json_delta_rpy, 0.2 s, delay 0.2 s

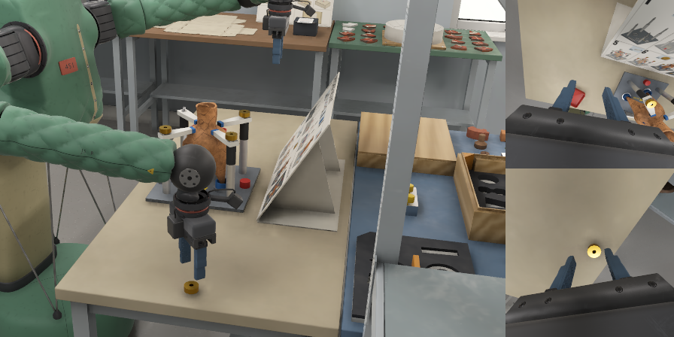R 784 -624 56, 0 0 -100, 74 -67 0, 54. L 734 128 283, 0 0 -100, 16 -99 0, 50. Camera 1192 -1593 752, -26 87 -42, 95 30 3

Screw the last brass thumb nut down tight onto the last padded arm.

{"right": {"position": {"x": 0.8, "y": -1.9, "z": -1.7}, "rotation": {"roll": 0.2, "pitch": 0.0, "yaw": 0.3}}}
